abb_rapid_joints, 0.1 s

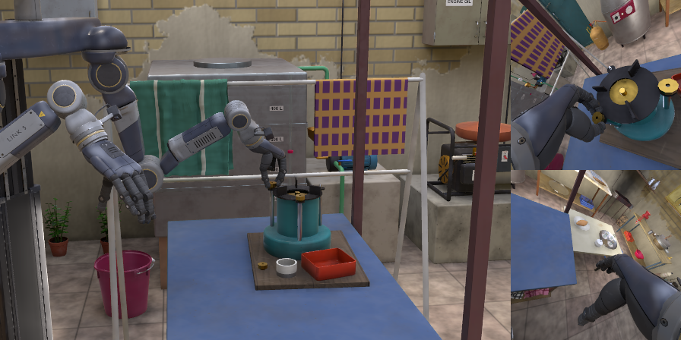R joints 54 57 -66 120 40 -98 40, 463 -203 331, 0 0 -100, 100 0 0, 96, tips 15 -12 123, 21 106 124, 4 106 125, -13 107 122, -28 104 102. L joints 43 22 -11 98 -16 -88 31, 426 499 204, 0 0 -100, -40 -92 0, 17, tips 15 -28 124, 24 -59 125, 7 -62 126, -9 -40 61, -21 -39 55. Torso joints 714. Base. Camera 1268 -1162 735, -46 85 -26, 88 47 -1
T_ROB_R: MoveAbsJ [54.1,56.6,-65.9,119.7,39.5,-98.3,40.5], vmax, fine, tool0;
T_ROB_R: g_MoveTo 96.0;
T_ROB_R: Set_thumb [14.9,-12.0,123.1];
T_ROB_R: Set_index [21.1,105.6,124.2];
T_ROB_R: Set_middle [3.9,106.3,125.3];
T_ROB_R: Set_ring [-12.5,106.7,121.6];
T_ROB_R: Set_little [-28.2,104.3,102.2];
T_ROB_L: MoveAbsJ [43.0,21.6,-11.4,98.2,-16.0,-88.0,31.4], vmax, fine, tool0;
T_ROB_L: g_MoveTo 17.5;
T_ROB_L: Set_thumb [15.3,-27.8,124.0];
T_ROB_L: Set_index [23.6,-59.1,125.2];
T_ROB_L: Set_middle [6.9,-61.5,126.1];
T_ROB_L: Set_ring [-9.4,-39.7,60.6];
T_ROB_L: Set_little [-20.6,-39.4,55.2];
Set_torso [714.3];
Set_base [0.0,0.0,0.0];

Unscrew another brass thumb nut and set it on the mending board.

T_ROB_R: MoveAbsJ [54.2,56.6,-65.9,119.7,39.6,-98.2,40.4], vmax, fine, tool0;
T_ROB_L: MoveAbsJ [34.7,27.7,-10.5,89.5,-29.8,-100.6,58.7], vmax, fine, tool0;
T_ROB_L: g_MoveTo 2.5;
T_ROB_L: Set_thumb [16.0,-35.9,122.1];
T_ROB_L: Set_index [22.4,-52.7,123.2];
T_ROB_L: Set_middle [6.3,-53.1,122.8];
T_ROB_L: Set_ring [-9.6,-39.9,58.4];
T_ROB_L: Set_little [-20.9,-39.4,54.0];
